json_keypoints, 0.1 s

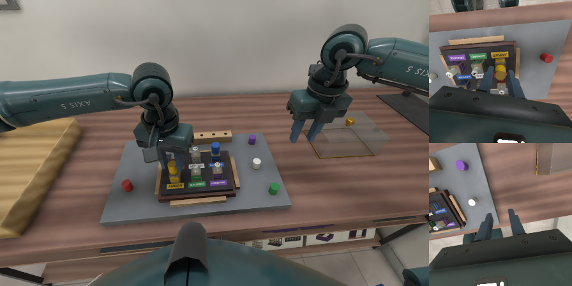R 425 -261 157, 0 0 -100, 0 -100 0, 34. L 404 65 115, 0 0 -100, 31 95 0, 29. Base. Camera 110 -8 478, 70 -7 -71, -10 -99 0
{"right": {"points": [425.1, -261.7, 277.2, 425.3, -234.3, 157.3, 425.1, -288.3, 157.1]}, "left": {"points": [404.2, 64.8, 234.6, 412.0, 88.7, 114.7, 396.8, 41.8, 114.5]}, "base": [0.0, 0.0, 0.000]}

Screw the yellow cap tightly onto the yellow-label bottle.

{"right": {"points": [425.4, -261.4, 277.3, 425.4, -234.2, 157.4, 425.2, -288.1, 157.3]}, "left": {"points": [404.4, 64.8, 234.6, 399.7, 89.4, 114.7, 409.1, 41.0, 114.5]}, "base": [0.0, -0.1, 0.000]}
